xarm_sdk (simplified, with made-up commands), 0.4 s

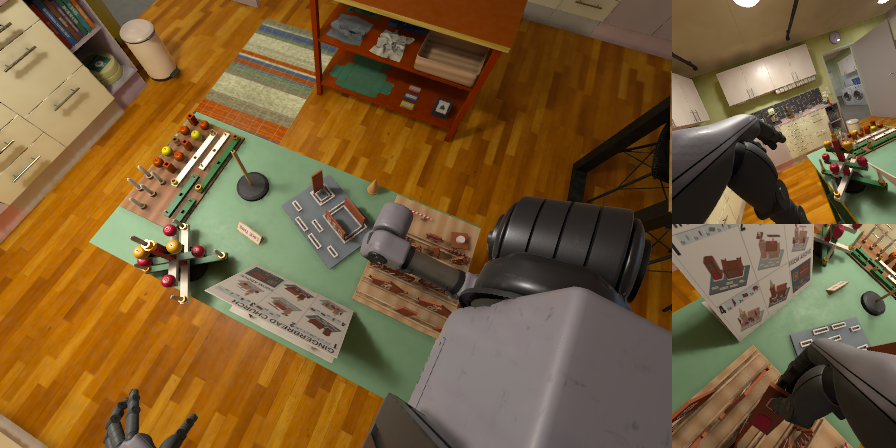R 167 -286 203, -56 -10 -82, 78 27 -56, 1, tips 15 37 124, 21 54 126, 5 53 125, -12 42 56, -28 40 51. L 394 237 394, 50 -28 -82, -87 -9 -49, 96, tips 15 12 123, 26 -105 124, 5 -106 125, -16 -106 122, -40 -102 103. Base. Head -59 69. Camera 189 -48 1001, 19 -31 -93, -85 -52 0
right.set_servo_cartesian([167.2, -286.1, 203.3, -145.8, -4.2, 106.0])
right.set_gripper_position(10)
right.move_thumb(15.2, 37.2, 123.8)
right.move_index(21.0, 53.9, 125.6)
right.move_middle(5.0, 52.7, 125.4)
right.move_ring(-11.7, 42.5, 55.9)
right.move_little(-27.7, 40.1, 51.0)
left.set_servo_cartesian([394.2, 237.4, 393.8, -149.2, -16.6, -93.7])
left.set_gripper_position(850)
left.move_thumb(15.0, 12.0, 123.1)
left.move_index(25.9, -105.4, 124.4)
left.move_middle(5.0, -106.2, 125.3)
left.move_ring(-16.1, -106.3, 121.7)
left.move_little(-39.7, -102.0, 103.2)
base.move(0.0, 0.0, 0.0)
head.move(-58.6, 68.8)

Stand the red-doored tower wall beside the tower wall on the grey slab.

right.set_servo_cartesian([216.7, -308.6, 206.9, -146.8, 3.0, 89.6])
right.set_gripper_position(0)
right.move_thumb(17.0, 52.9, 118.2)
right.move_index(20.1, 45.9, 122.4)
right.move_middle(5.0, 45.2, 121.4)
right.move_ring(-11.6, 42.1, 56.2)
right.move_little(-27.4, 39.8, 51.3)
left.set_servo_cartesian([394.3, 237.6, 394.1, -149.2, -16.6, -93.7])
base.move(0.0, 0.1, 0.0)
head.move(-58.5, 68.8)
